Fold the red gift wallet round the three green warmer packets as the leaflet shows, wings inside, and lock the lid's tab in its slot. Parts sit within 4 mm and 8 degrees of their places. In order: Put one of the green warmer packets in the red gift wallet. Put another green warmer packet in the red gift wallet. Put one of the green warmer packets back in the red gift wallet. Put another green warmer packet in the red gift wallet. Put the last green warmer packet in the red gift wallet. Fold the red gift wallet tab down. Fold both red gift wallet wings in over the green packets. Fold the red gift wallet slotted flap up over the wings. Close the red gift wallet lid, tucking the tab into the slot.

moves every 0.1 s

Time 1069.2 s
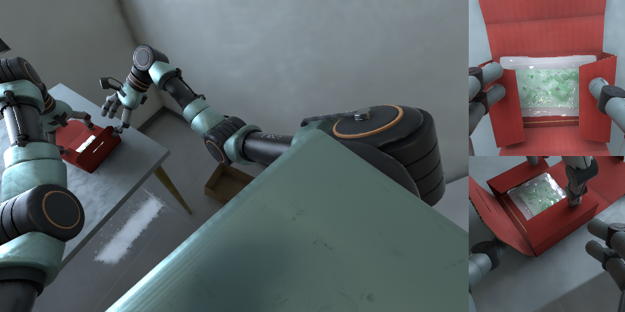C561 R401626350434561456447503585075t500454646i512546647m488546647e496605319 L377629338485599506553503585082t500550646i512451647m488451647e423582264

R481502508
R485504507501503498500
R489505507502507497500
R492507505503510496500
R494508504503511495500
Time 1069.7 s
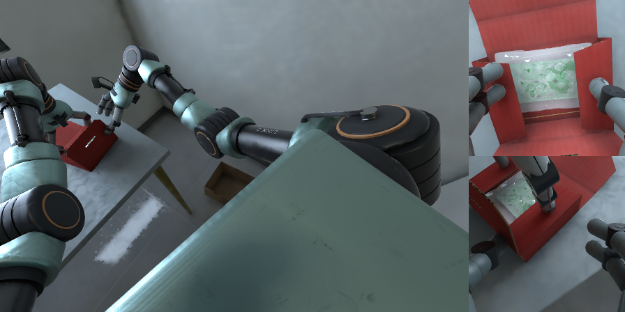C561 R395629354433565464456504590075t500453645i512546647m488546647e491599320 L377629338485599506553503585082t500550646i512451647m488451647e423582264

R495507503503509495500
R497506503502506496500t500501500 Lm500499500
R498504501501503498500
R499501500501502499500
hold
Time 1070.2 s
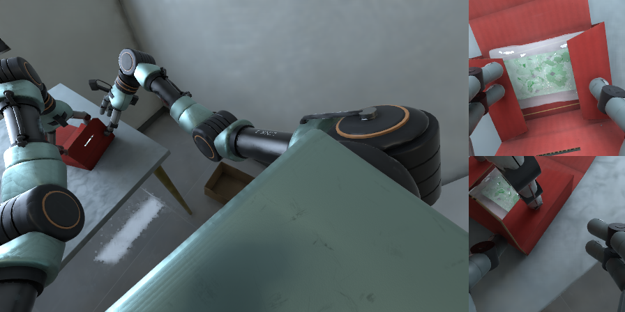C561 R394631356434569471463504593076t500453645i512546647m488546647e490599318 L377629338485599506553502585082t500550646i512451647m488450647e423582264

Lm500501500
hold
hold
R503499499500501501500
R508498499500502502500
R512498499501502502500 L499500499500499501500
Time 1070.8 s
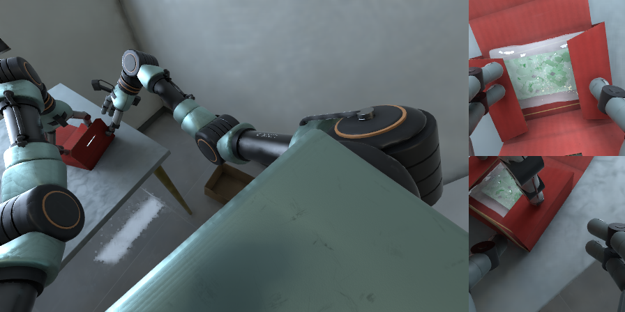C561 R396631356432568472465503594075t500453645i512546647m488546647e492602317 L377629338485599506552502585082t500550645i512451647m488451647e423582264

R513498498501502503500 L497499499500496501500
R511495499500503503500 L495499499501494501500
R509491500500503502500 L494499499501493502500
R508488500500502501500 L494500499501493502500
R509488499500502502500t500499500 L494499498501494502500t500499500
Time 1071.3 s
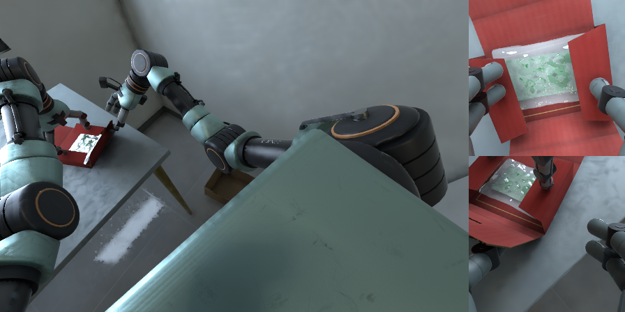C561 R401627356429566476469501595075t500454645i512546647m488546647e496608315 L374629338482598506543503590082t500551646i512451647m488451647e422580264

R508488500500502502500 L494499498501494502500
R508488500500502502500 L494500499501493502500
R506491500500502501500 L496500499
R503495499 L498499498500498501500
L500499498
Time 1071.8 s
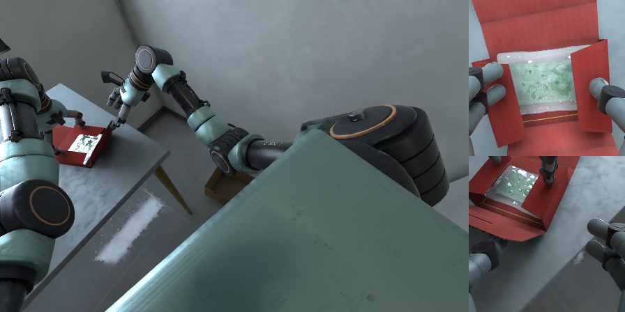C561 R403623356427564478472500596075t500453645i512546647m488546647e499610314 L372629338480598505536503593082t500550645i512451647m488451647e421578265

R500499499 Lm500499500
hold
hold
hold
hold
R501499500 L500500499500503500500
